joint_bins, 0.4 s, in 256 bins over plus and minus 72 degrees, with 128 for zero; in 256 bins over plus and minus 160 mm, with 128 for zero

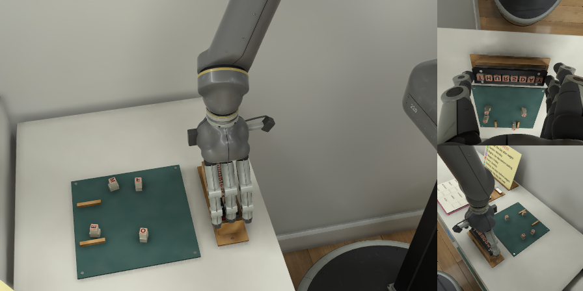R joints 28 41 6 121 -18 22 -100, 471 -171 74, 0 0 -100, 12 99 0, 151, tips 0 -89 177, 30 95 176, 0 85 179, -30 95 177. Torso joints 860. Camera 749 579 1001, -24 -65 -72, -94 33 1

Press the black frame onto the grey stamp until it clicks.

128 129 128 127 128 127 128 226 128 150 131 128 130 127 128 93 127 128 130 127 128
